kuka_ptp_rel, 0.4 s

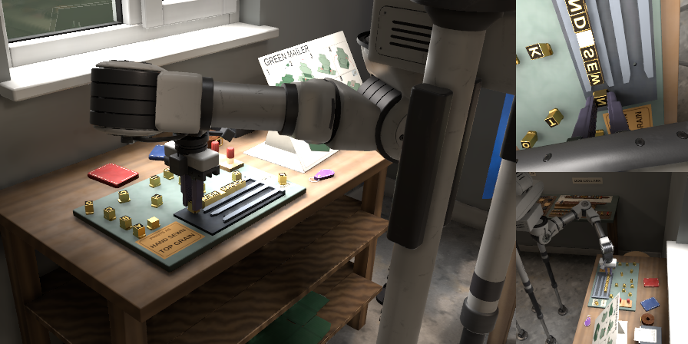R joints -58 98 106 118 91 72 29, 665 11 51, 0 0 -100, -100 -4 0, 17. Torso joints 609. Base. Camera -117 678 618, 60 -67 -44, -73 -68 3

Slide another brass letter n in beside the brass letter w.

PTP_REL {A1 0.22, A2 -0.37, A3 0.60, A4 -0.23, A5 0.53, A6 -0.31, A7 -0.42}
GRIP(0.0)
